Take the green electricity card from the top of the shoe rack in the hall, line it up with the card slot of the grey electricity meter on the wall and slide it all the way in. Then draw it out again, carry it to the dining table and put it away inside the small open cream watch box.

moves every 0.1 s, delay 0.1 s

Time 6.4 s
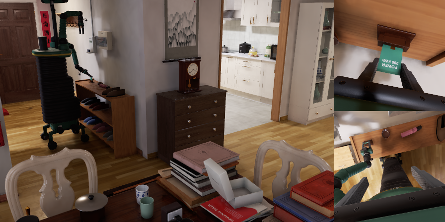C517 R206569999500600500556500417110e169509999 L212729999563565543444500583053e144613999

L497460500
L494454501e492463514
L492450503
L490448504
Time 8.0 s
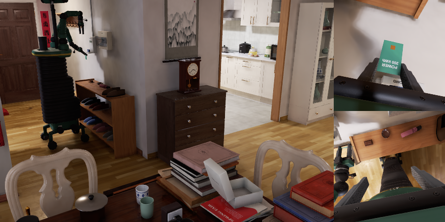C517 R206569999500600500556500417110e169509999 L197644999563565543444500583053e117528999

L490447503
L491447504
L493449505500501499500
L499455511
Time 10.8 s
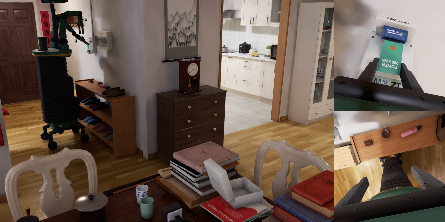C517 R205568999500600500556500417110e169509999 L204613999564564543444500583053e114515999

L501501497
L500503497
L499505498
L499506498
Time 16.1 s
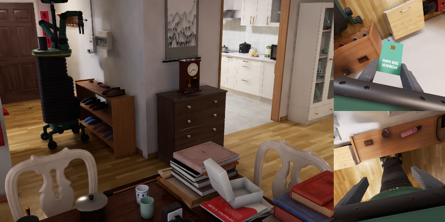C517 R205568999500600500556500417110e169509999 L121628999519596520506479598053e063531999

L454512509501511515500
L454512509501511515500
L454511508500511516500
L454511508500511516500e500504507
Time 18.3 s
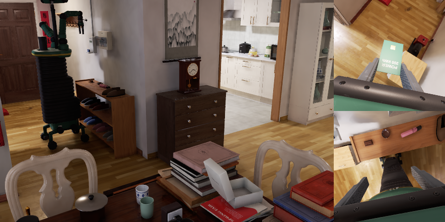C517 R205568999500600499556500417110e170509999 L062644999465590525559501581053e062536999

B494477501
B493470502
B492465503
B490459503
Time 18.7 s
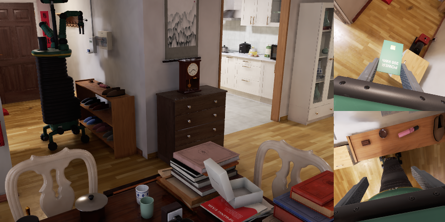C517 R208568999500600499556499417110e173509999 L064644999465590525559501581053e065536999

B489454503
B488450503
B487446504
B486442504
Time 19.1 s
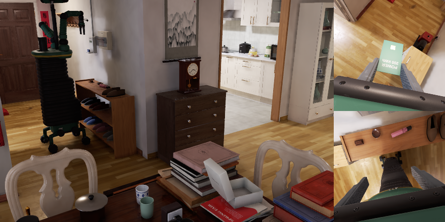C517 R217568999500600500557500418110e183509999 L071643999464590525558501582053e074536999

B485439504
B484436505
B484434505
B484432504
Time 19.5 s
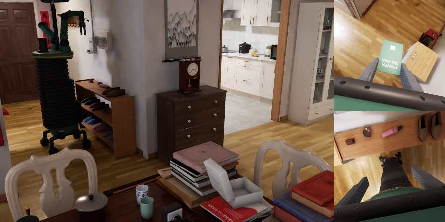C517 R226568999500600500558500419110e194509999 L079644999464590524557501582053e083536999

B484432504
B484432505
B484432505
B484433505
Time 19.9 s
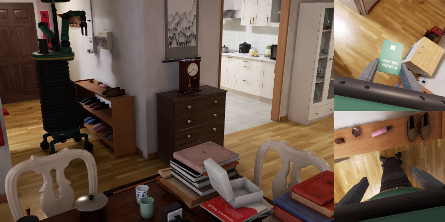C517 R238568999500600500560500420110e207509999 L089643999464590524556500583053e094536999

B484435505
B485437504
B486440504
B487444504
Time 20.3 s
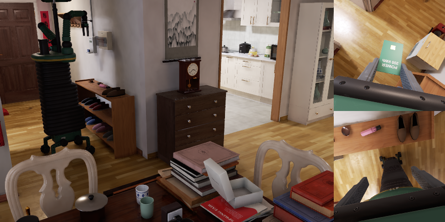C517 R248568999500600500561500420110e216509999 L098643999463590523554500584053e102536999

B487448504
B488453503
B490458503
B492463503
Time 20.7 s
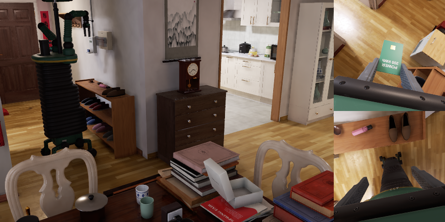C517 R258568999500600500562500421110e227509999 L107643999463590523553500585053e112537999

B492468502
L499500502 B493474501
B495481501
B497487501
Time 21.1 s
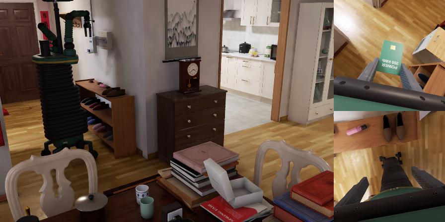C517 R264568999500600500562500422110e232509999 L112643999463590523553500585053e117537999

hold
B500497500
B501494501
B501486501
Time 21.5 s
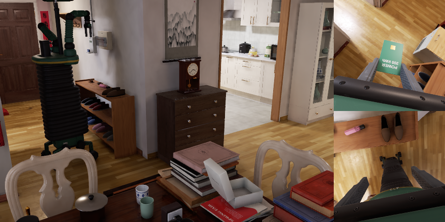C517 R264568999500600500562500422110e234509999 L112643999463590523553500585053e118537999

B502479501
B502472502
B503466502
B503461502
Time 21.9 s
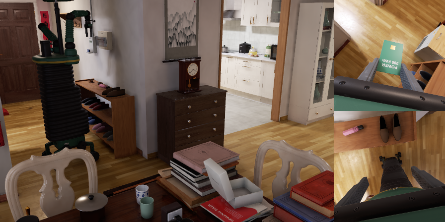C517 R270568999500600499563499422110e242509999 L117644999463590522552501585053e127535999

B504456503
B504451503
B505446504
B505443504
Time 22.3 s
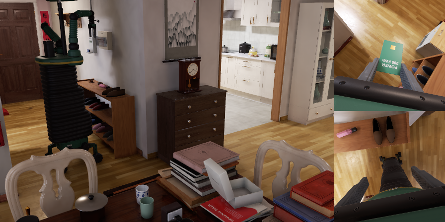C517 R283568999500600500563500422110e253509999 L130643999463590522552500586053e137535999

B505439504
B505436504
B506433504
B506431504
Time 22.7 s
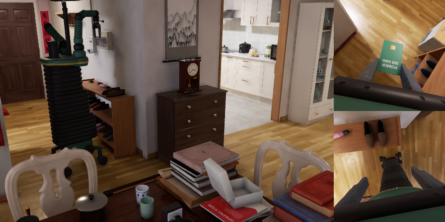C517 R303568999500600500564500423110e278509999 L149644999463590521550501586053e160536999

B506430504
B506430505
B506431505
B506432504
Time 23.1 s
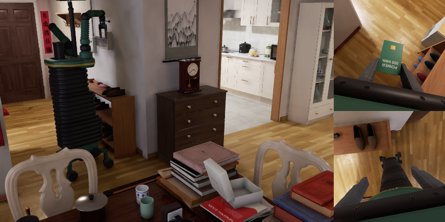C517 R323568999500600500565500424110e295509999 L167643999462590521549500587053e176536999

B505433504
B505435504
B505438504
B505442504
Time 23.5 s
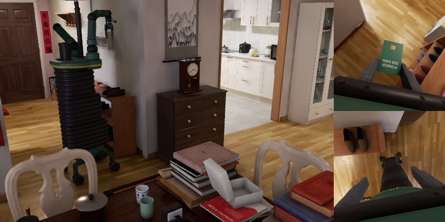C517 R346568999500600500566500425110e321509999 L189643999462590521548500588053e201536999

B505446504
B504450503
B504455503
B503461502
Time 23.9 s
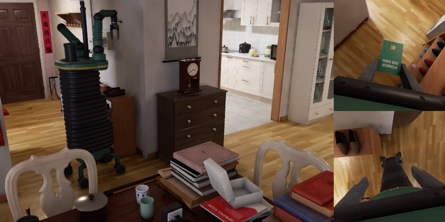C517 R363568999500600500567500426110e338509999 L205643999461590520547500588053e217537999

B503466502
B502472502
B502479501
B501486501
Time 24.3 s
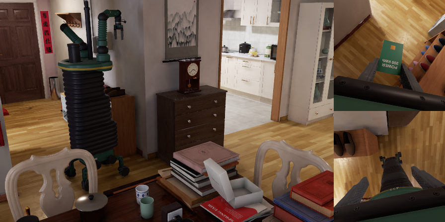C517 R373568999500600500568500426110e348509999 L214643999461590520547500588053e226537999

B501492501
B501496500
B502495499
B503490499
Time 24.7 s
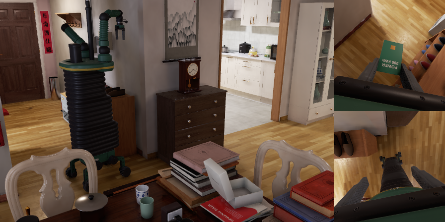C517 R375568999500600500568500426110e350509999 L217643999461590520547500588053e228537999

B506483498
B508476497
B510469496
B511464496
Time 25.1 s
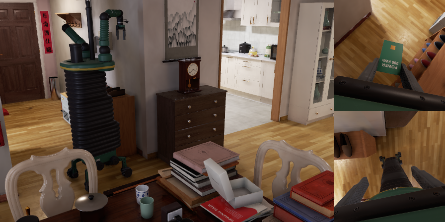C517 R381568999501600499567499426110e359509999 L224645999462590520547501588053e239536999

B513459495
B515455494
B516451494
B517447494
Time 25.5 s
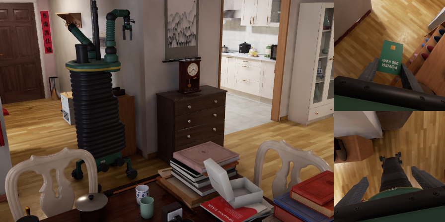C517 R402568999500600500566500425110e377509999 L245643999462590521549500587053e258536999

B519443493
B520440492
B520437492
B521435492
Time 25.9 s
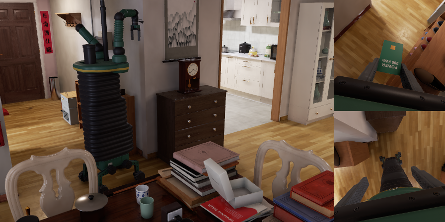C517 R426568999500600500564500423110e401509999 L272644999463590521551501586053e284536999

B522434492
B522433492
B521433492
B521434492
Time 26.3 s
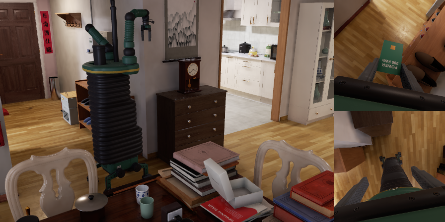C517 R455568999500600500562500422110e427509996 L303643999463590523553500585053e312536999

B521435492
B521436492
B520438492
B519441493
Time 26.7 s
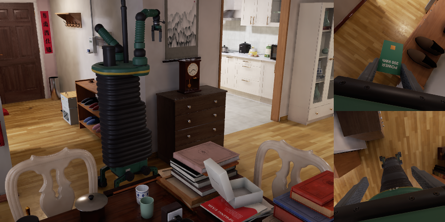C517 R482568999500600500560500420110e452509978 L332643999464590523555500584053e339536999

B518444493
B517448494
B516452494
B514457494
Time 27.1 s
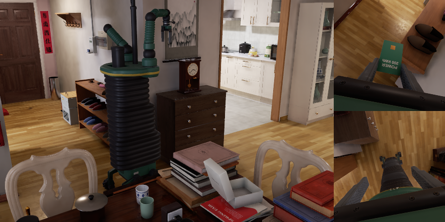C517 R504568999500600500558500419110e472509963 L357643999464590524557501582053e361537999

B512462495
B511467496
B509472497
B507478498
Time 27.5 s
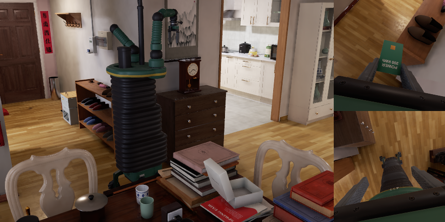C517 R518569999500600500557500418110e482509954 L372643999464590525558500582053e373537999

B505485498
B503491499
hold
hold
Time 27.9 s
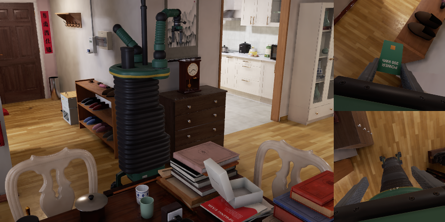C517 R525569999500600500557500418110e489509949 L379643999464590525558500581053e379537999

hold
hold
hold
hold
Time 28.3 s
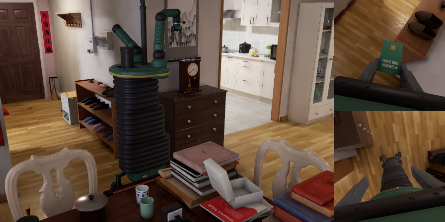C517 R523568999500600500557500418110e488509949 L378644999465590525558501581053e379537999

hold
hold
hold
hold
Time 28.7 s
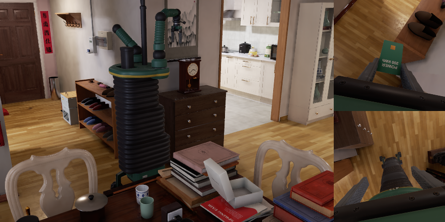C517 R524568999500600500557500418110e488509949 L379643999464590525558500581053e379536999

hold
B501498501
B504493504
B509486509
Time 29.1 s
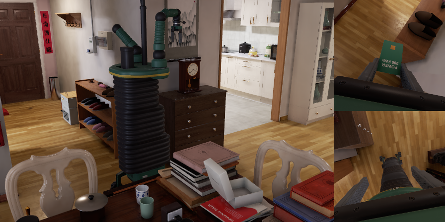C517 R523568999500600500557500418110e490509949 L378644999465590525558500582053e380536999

B513479514
B517472517
B520466521
B524461525
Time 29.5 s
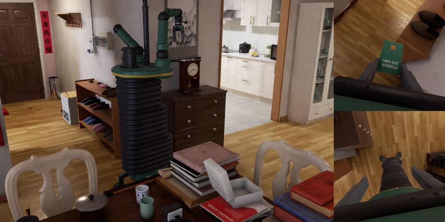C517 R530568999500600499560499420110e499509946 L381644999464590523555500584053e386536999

B528457528
B530453531
B532449533
B535446534
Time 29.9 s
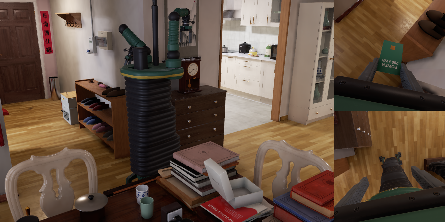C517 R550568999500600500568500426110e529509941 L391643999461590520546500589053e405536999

B536444536
B537443537
B537443537
R501499499 B537443537
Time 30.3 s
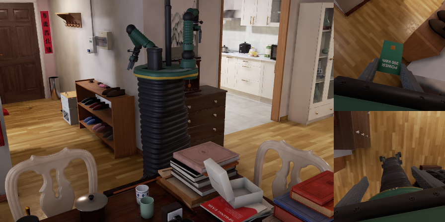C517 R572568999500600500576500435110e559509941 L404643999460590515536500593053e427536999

B536444537
B535446535
B533448533
B530452531
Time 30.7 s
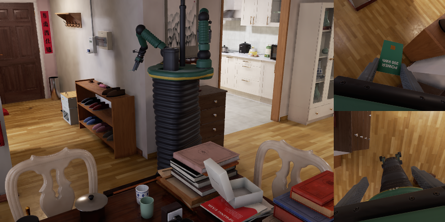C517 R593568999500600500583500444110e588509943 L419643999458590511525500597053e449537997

B528456528
B525461525
B521466522
B517473518
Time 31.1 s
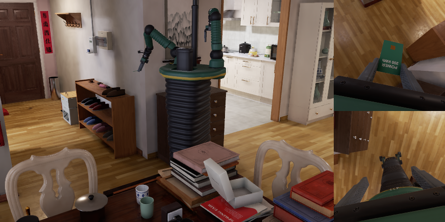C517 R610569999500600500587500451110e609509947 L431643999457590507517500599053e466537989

B513479514
B509485510
B505492505
B501496502
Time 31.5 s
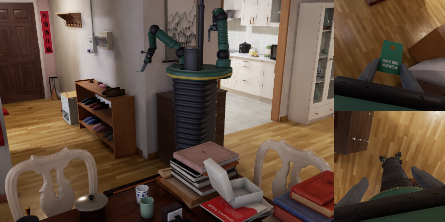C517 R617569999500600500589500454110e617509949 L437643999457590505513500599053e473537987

B500493503
B500485506
B499476510
B499467514
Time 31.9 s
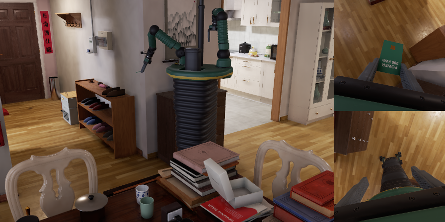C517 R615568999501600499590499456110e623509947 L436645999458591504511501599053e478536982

B500460517
B500453520
B499448522
B500443524
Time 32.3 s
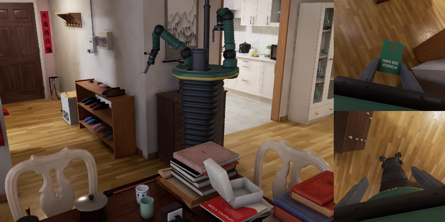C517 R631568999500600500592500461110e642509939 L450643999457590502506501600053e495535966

B500439527
B500436528
B500434529
B501433530
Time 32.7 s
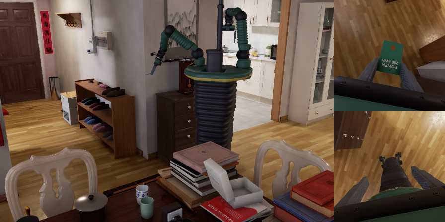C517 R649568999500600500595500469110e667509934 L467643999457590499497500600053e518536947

B500432529
B500433529
B500435528
B500438527
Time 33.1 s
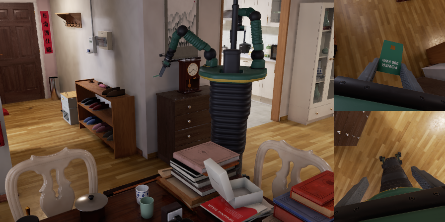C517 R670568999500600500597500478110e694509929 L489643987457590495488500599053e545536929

B500442525
B500448523
B500454520
B500460517
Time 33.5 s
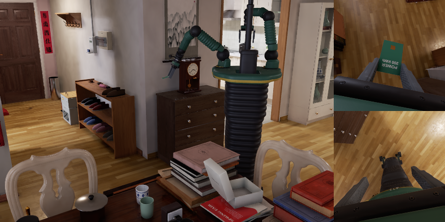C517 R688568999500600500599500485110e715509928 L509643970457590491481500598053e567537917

B500467514
B499475511
B499483507
B500492503
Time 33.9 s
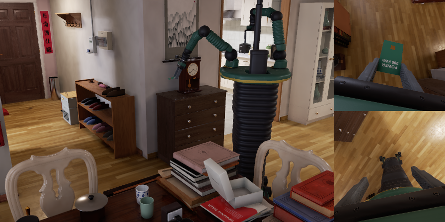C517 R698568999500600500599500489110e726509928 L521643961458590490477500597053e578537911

B498497502
B492496504
B484491508
B476485512
